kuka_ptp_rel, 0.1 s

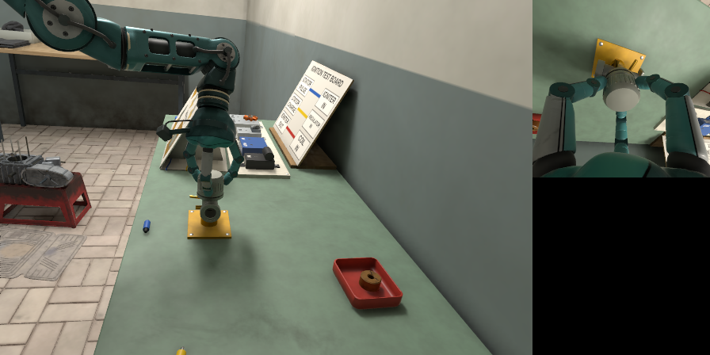R joints -16 37 49 -29 -103 -61, 546 89 906, 4 11 -99, 26 96 11, 47, tips 0 -33 152, 28 16 152, -27 16 151. Torso joints 812. Base. Camera 466 -606 1234, 25 88 -41, 97 -23 10

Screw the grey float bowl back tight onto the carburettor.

PTP_REL {A1 0.64, A2 2.49, A3 -5.17, A4 4.56, A5 -1.54, A6 10.78}
GRIP(32.7)
